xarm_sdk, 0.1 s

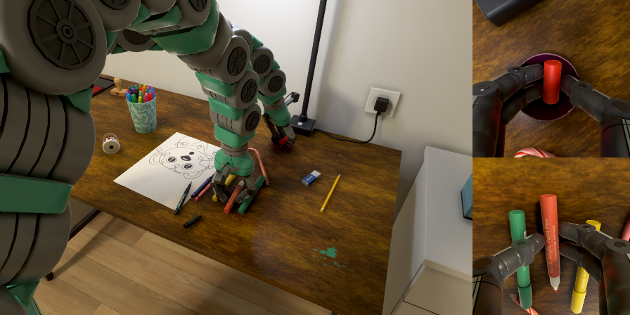R 598 -39 18, 0 0 -100, -41 91 0, 14, tips 0 -15 144, 12 15 146, -12 15 146. L 877 23 33, 38 -9 -92, -22 -97 0, 16, tips 0 18 145, 12 -15 147, -12 -15 147. Camera 184 -455 598, 56 56 -61, 72 -70 2
right.set_servo_cartesian([597.7, -39.0, 17.5, 179.8, 0.1, -155.7])
right.set_gripper_position(91)
right.move_thumb(0.0, -15.4, 144.4)
right.move_index(11.5, 15.0, 145.7)
right.move_middle(-11.5, 15.5, 145.7)
left.set_servo_cartesian([876.7, 23.3, 33.3, -179.9, -23.1, -12.9])
left.set_gripper_position(106)
left.move_thumb(0.0, 17.6, 145.3)
left.move_index(11.5, -15.3, 146.9)
left.move_middle(-11.5, -15.4, 146.7)

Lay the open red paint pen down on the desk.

right.set_servo_cartesian([597.7, -39.0, 17.6, 179.8, 0.1, -155.7])
right.set_gripper_position(116)
right.move_thumb(0.0, -17.4, 143.4)
right.move_index(11.5, 16.5, 146.0)
right.move_middle(-11.5, 17.0, 146.0)
left.set_servo_cartesian([876.7, 23.3, 33.2, -179.9, -23.1, -12.9])
left.set_gripper_position(130)
left.move_thumb(0.0, 19.2, 144.4)
left.move_index(11.5, -17.3, 146.9)
left.move_middle(-11.5, -17.4, 146.7)
